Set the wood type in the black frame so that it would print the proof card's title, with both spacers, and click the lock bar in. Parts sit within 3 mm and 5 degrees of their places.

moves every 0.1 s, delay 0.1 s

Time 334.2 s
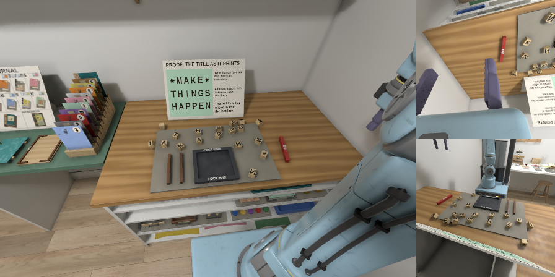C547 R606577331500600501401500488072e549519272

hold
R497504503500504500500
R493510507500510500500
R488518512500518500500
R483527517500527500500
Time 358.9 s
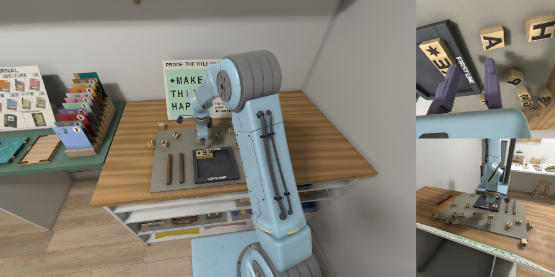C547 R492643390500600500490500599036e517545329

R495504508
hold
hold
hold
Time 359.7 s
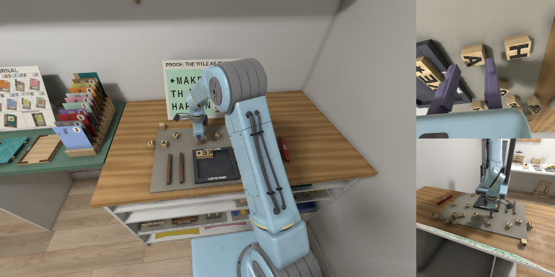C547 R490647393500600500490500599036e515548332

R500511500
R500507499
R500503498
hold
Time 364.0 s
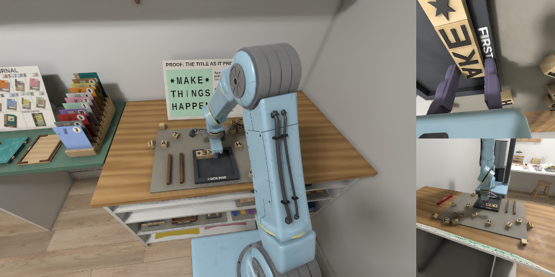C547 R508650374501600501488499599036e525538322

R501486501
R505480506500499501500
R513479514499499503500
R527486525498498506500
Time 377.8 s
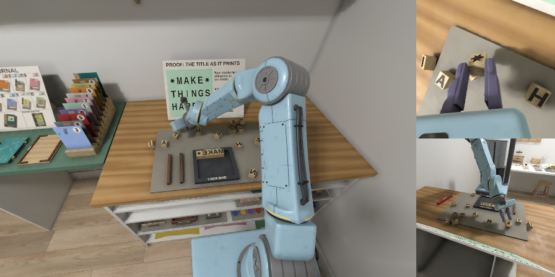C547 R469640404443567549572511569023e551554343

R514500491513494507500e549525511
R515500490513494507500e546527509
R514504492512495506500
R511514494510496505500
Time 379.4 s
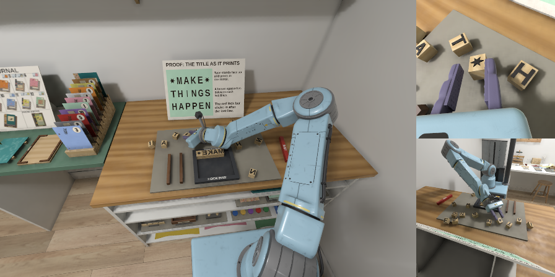C547 R478647398429543556562500578032e577577351

R502499502
hold
hold
hold
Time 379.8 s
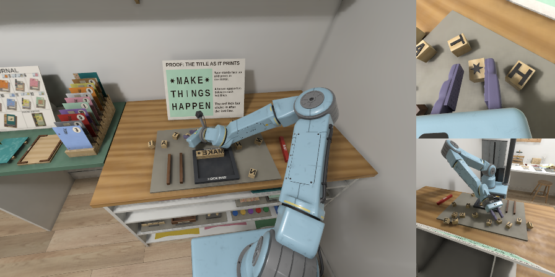C547 R479647399429543556562500578032e578577351

R504497497
R508494494501500499500
R509487493502497492500
R506482494503493484505
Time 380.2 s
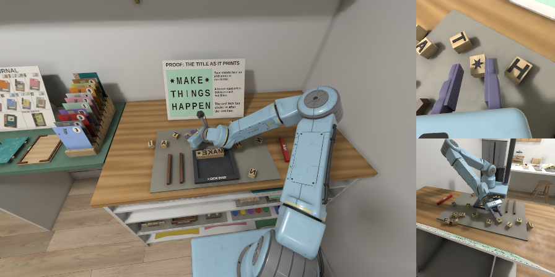C547 R482644397430546555560496580032e578570347

R498489496505487474500
R494499501506481466500
R491502503505478465500
R493502503504476466500
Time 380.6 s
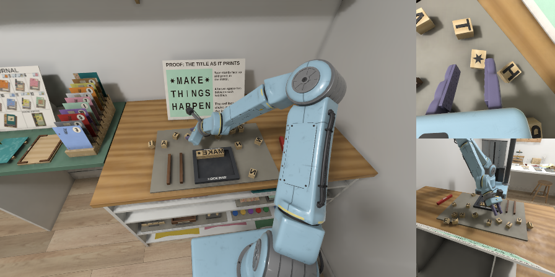C547 R480642396444570543529468590037e554549337

R493502503502474467500
R493502504500471468500e453496495
R493502503498470470500e463505503
R494503503496469471500e465511507
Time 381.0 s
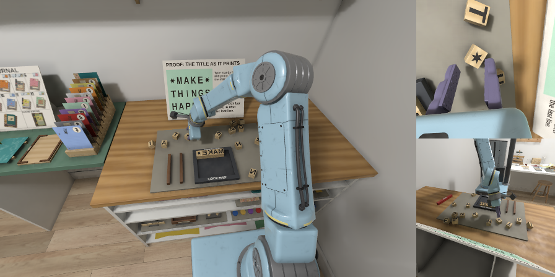C547 R477642398468591525473466590037e534546334

R492503503493467473500e468518512
R493504503490467476500
R495505502491474482500
R496507501493483489500
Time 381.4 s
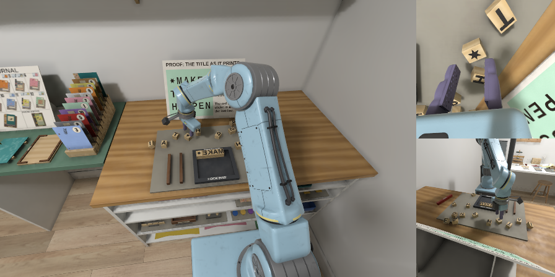C547 R474643398495600504427493568037e522554340

R498507501496490494500
R499504501
hold
hold
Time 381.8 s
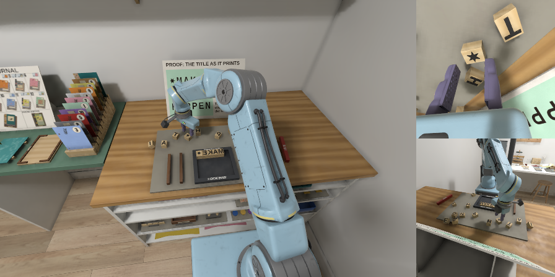C547 R473645399500600501421499561037e520557342

R500502500
R499507499500499499500
R498512499
R499513499
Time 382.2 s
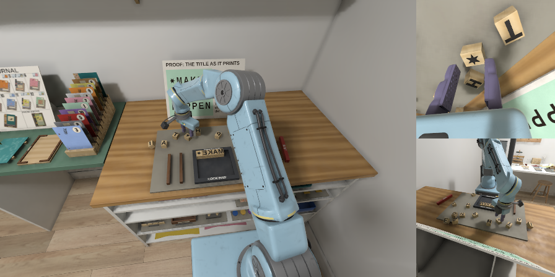C547 R473648398501600501420500561037e519558342

R501512499
R501508499
R501502499
hold
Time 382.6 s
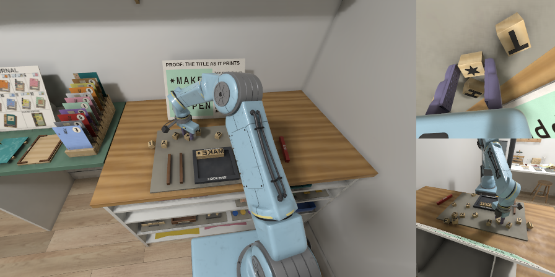C547 R473651398501600501421500561037e518559343

hold
R500500500500500500463
hold
hold
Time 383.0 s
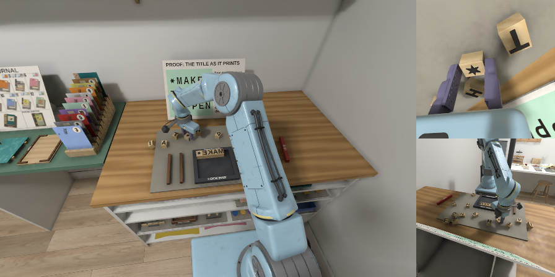C547 R473651398501600501421500561030e519559343

hold
hold
hold
R500494500
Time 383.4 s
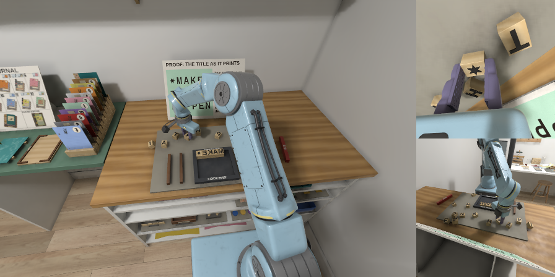C547 R473651398501600501421500561029e519559343

R500487500
R502477499500501500500
R508473497500504500500
R525477488500512500500
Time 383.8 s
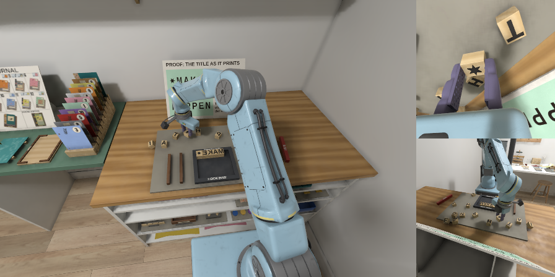C547 R475642397501600501422500563029e520554340

R542487479500520500500
R551494474500524501500e529470476
R554499473499525501500e529473476
R555500473499526500500e525476474
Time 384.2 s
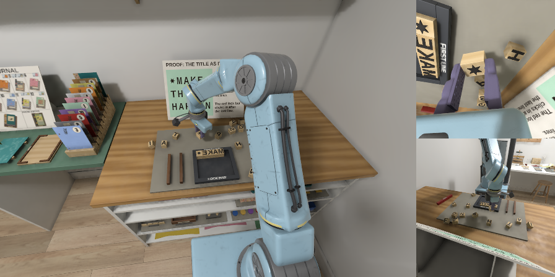C547 R496639387500600501448499586029e532542329

R553500473500526500500
R549501475500524500500
R543502478499521500500
R528506486499514500500
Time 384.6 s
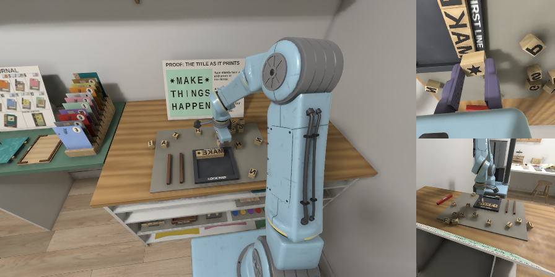C547 R518639376500600501483499598029e540533319

R513508494500506500500
R504506498
hold
hold
